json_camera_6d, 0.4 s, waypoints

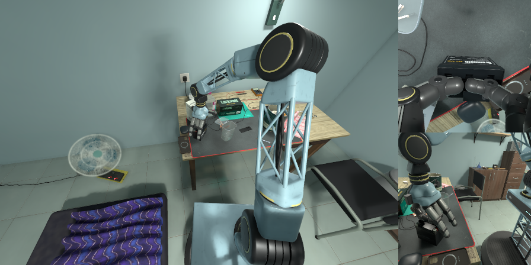R 18 -43 927, 5 70 72, -46 65 -60, 1, tips 0 -14 158, 30 108 170, 0 11 161, -30 108 170. Base. Head 2 48. Camera 1497, 0 -67 -74
{"arm": {"position": [0.018, -0.043, 0.927], "rotation": [0.889, 0.297, -0.349, -0.456, 0.653, -0.605], "gripper": 0.001, "thumb": [0.000, -0.014, 0.158], "index": [0.030, 0.108, 0.170], "middle": [0.000, 0.011, 0.161], "ring": [-0.030, 0.108, 0.170]}, "base": [0.000, 0.000, 0.000], "head": [0.034, 0.839]}

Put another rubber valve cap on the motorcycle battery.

{"arm": {"position": [0.018, -0.043, 0.926], "rotation": [0.889, 0.297, -0.349, -0.456, 0.653, -0.605], "gripper": 0.003, "thumb": [0.000, -0.015, 0.158], "index": [0.030, 0.108, 0.169], "middle": [0.000, 0.012, 0.161], "ring": [-0.030, 0.107, 0.170]}, "base": [0.000, 0.000, 0.000], "head": [0.035, 0.839]}
